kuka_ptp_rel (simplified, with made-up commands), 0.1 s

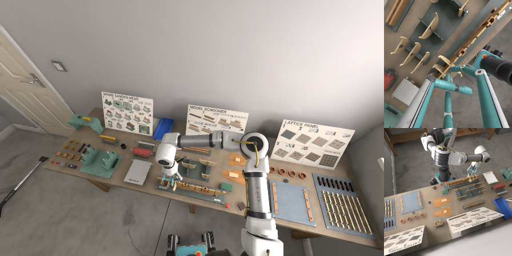R joints 115 13 -109 97 -74 75 84, 453 77 148, 4 -3 -100, -100 9 -5, 41, tips 0 53 154, 12 7 199, -12 7 200. Torso joints 315. Camera 108 -8 1034, 62 -4 -78, -6 -100 0

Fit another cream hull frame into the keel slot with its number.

PTP_REL {A1 -0.54, A2 -0.39, A3 -0.09, A4 -1.93, A5 0.07, A6 0.50, A7 -5.64}
GRIP(40.7)
